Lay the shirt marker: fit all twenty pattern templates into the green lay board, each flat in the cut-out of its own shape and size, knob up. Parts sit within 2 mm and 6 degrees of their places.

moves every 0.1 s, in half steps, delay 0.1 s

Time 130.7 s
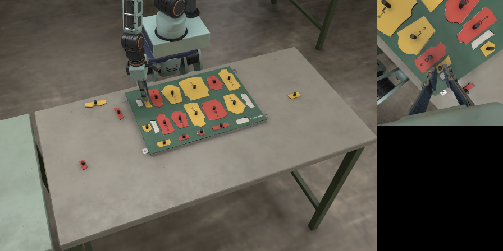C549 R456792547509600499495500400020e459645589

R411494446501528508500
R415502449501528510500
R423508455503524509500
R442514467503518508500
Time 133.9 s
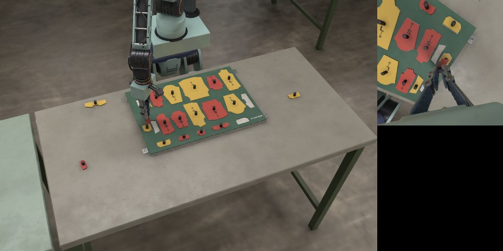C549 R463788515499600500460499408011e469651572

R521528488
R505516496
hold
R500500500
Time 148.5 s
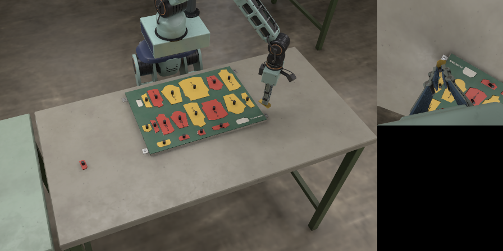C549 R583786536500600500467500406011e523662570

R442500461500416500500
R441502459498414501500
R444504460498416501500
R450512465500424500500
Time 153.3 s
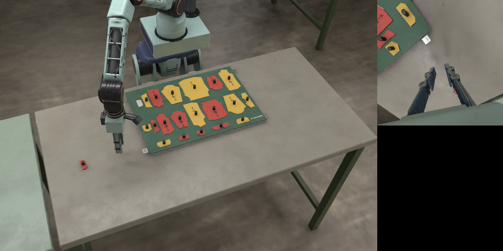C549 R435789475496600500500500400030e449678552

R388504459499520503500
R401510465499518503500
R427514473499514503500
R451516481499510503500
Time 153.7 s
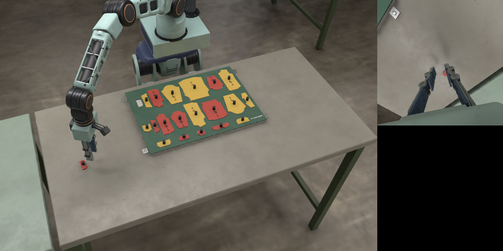C549 R411790468495600501483500401030e441695546

R475514488
R489506493
hold
hold
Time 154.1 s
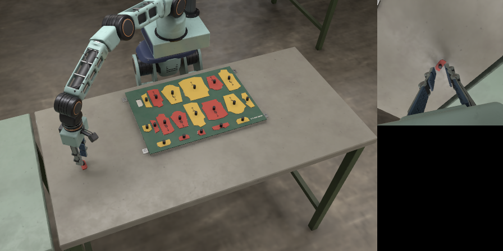C549 R404792465495600501479500402030e440705544

hold
R502510499
R502520499
R500526500
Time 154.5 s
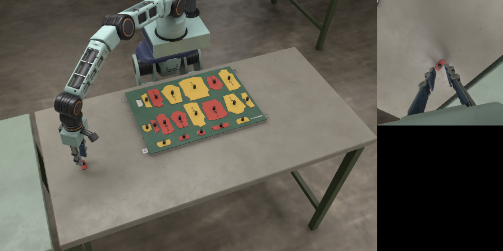C549 R404793465494600501479500402030e440705544

R500526500
R500520500
R500512500500500500470
hold
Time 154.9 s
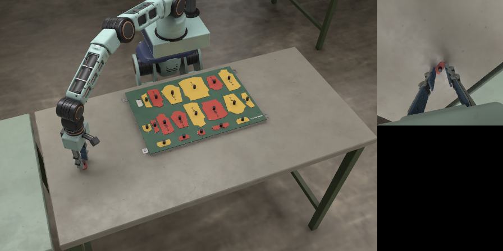C549 R404798465494600501479500402030e440708543

hold
hold
hold
hold
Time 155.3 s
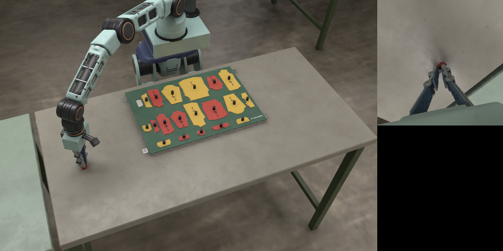C549 R404799465494600501479500402011e440708543

R500496500
R501478502
R505458507
R516446528500502500500
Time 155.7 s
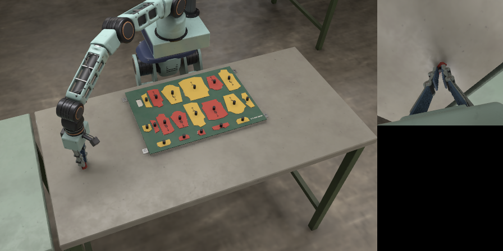C549 R404797465494600501479500402011e440707543

R532448555
R547464581500504500500
R556482601
R565494613501504497500
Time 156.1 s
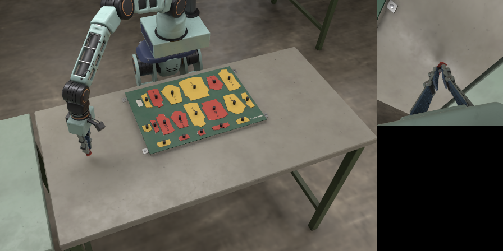C549 R410787475494600500477499403011e441684552

R567498619503504497500
R567500619504504499500
R567502621504504499500
R567502619504506499500
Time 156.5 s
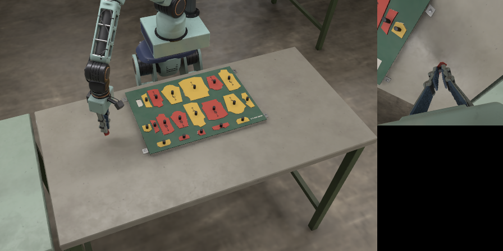C549 R424786500494600500475498403011e448663567

R566502617
R566502617503504497500
R566504617503504497500
R560512606504504499500
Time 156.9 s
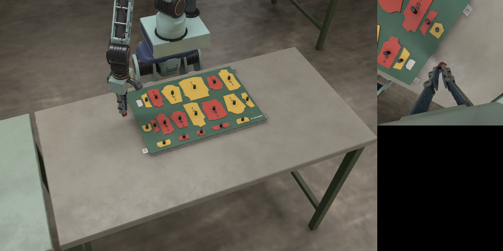C549 R439786525494600500471498404011e457650580

R553522592502504499500
R534530560
R518534532
R506522511
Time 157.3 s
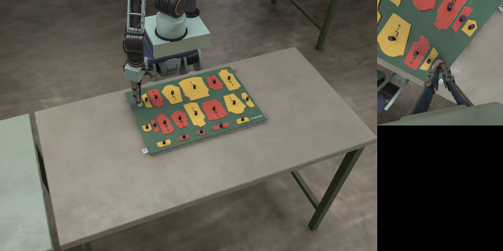C549 R450790544494600500469498405011e464645587

hold
R500500500
hold
hold
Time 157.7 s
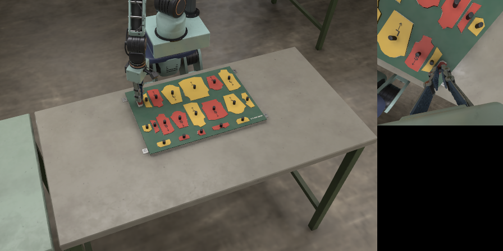C549 R451793545495600501469499405011e463646585

hold
R500504500
R499510498
R499510498
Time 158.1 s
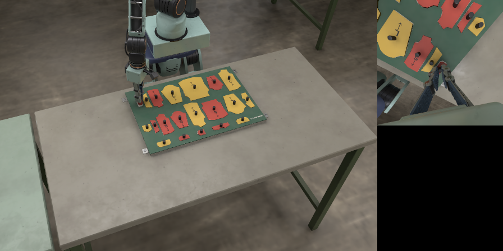C549 R451794545495600501469499405011e463646585

R500508500
R500508500
R500510500
hold
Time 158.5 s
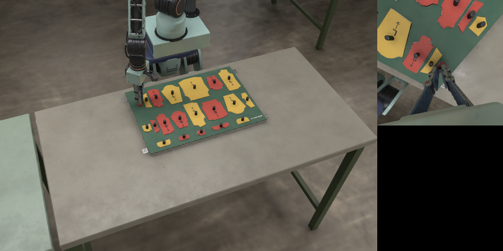C549 R451796545495600501469499405011e462647583

R500502500
hold
hold
R500502500502500499510
hold
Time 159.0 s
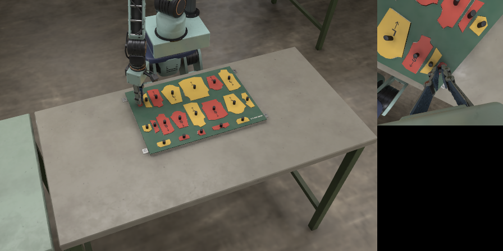C549 R451796545495600501469499405011e462647582

R500502500500500500500
hold
R500490500
R500472500
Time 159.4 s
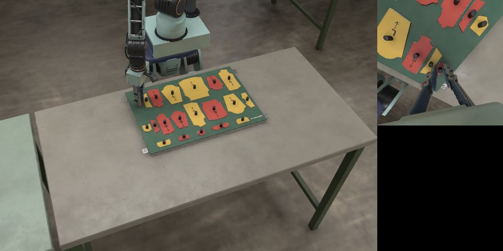C549 R451796545495600502469500405021e462648581

R498448501
R497422497
R497404491500500500509
R494392483
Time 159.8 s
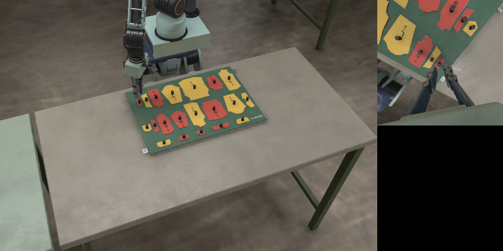C549 R450783545495600501469499405021e465643591

R489394470
R484400453
R478428438
R473466429
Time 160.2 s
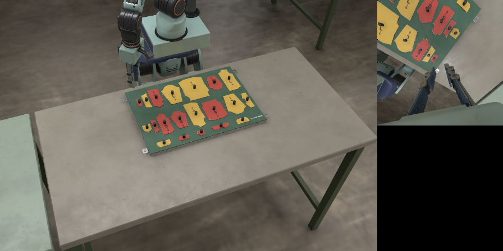C549 R448761537495600501469499405030e473638603

R475494435
R480502450
R490500472498500501500
R496500489
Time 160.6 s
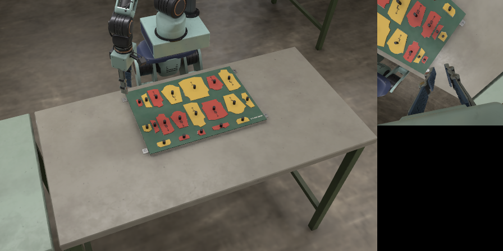C549 R443759525495600502469500405030e468641595

hold
hold
hold
hold
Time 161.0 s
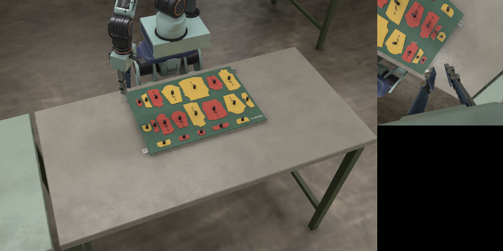C549 R443759524495600501469499405030e467641594

hold
hold
hold
hold
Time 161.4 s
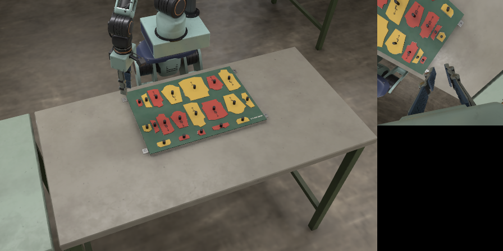C549 R443759524495600501469499405030e467641594

done
